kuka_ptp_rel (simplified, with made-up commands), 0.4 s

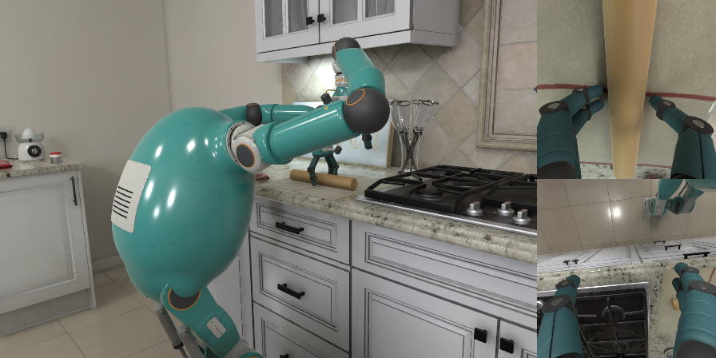R joints 37 104 30 125 -50 115 147, 280 -339 1114, 0 0 -100, 0 100 0, 126, tips 0 -75 146, 12 74 147, -12 74 147. L joints 116 35 -77 85 -82 90 -103, 498 -17 935, -1 2 -100, -100 -3 0, 64, tips 0 41 145, 12 -40 146, -12 -40 147. Torso joints 421. Base. Camera -585 -1148 1242, 58 79 -19, 80 -60 -3

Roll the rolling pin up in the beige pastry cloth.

R: GRIP(105.1)
R: SET_thumb({thumb_x 0.0, thumb_y 14.2, thumb_z -0.1})
R: SET_index({index_x 0.0, index_y -14.9, index_z -0.1})
R: SET_middle({middle_x 0.0, middle_y -14.9, middle_z -0.1})
L: PTP_REL {A1 2.61, A2 1.62, A3 2.42, A4 0.06, A5 2.56, A6 2.42, A7 0.12}
L: GRIP(63.7)
